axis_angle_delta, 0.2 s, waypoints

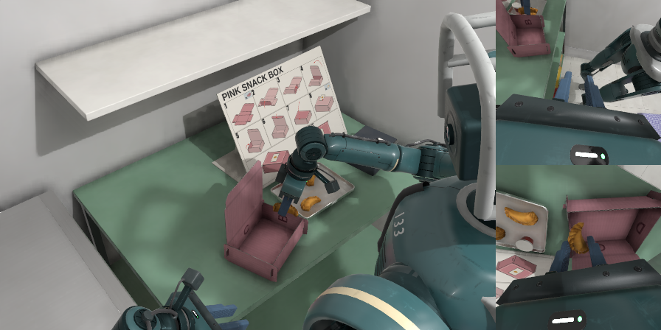R 481 -147 896, 20 10 -97, -43 90 0, 33. L 303 200 988, -14 -81 -57, -98 17 0, 26. Base. Camera -37 512 1727, 54 -55 -64, -71 -70 0

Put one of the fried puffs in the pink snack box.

right position: -1.9 5.7 -0.6; rotation: -0.06 0.11 -0.99 9.0; gripper: 3.0
base: 0.0 0.0 0.0
